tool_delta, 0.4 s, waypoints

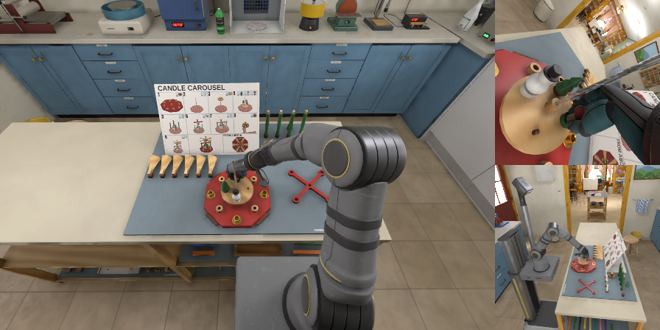R -40 630 443, -3 98 20, -99 -6 14, 8, tips 12 27 104, 20 49 105, 5 48 105. Base. Head 0 52. Camera 722, 0 78 62, 100 0 0

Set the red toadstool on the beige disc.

R500500500500501499503t500499500i500501500m500502500 B500500500 E500500
